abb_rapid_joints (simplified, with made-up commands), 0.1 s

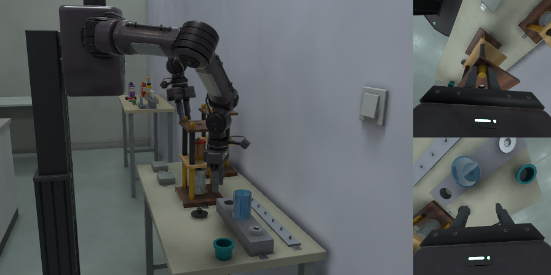R joints 88 49 -123 106 -57 -10 -6, 404 -235 162, 0 0 -100, -49 -87 0, 62. L joints 94 51 -100 130 -71 -7 108, 372 118 319, 12 -19 -98, 86 51 1, 22. Torso joints 859. Base. Camera 56 -1368 602, 26 94 -23, 97 -26 1
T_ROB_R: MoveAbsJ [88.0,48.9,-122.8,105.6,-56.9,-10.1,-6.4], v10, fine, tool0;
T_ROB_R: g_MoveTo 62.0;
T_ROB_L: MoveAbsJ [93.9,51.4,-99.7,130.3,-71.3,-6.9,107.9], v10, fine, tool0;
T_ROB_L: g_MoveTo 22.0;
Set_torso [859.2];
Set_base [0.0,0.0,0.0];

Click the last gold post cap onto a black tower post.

T_ROB_R: MoveAbsJ [88.2,49.0,-122.8,105.9,-57.1,-10.1,-6.2], v20, fine, tool0;
T_ROB_L: MoveAbsJ [94.0,50.9,-99.5,130.1,-72.3,-6.0,108.4], v40, fine, tool0;
T_ROB_L: g_MoveTo 33.0;
Set_torso [858.1];
Set_base [-0.1,-0.1,0.0];
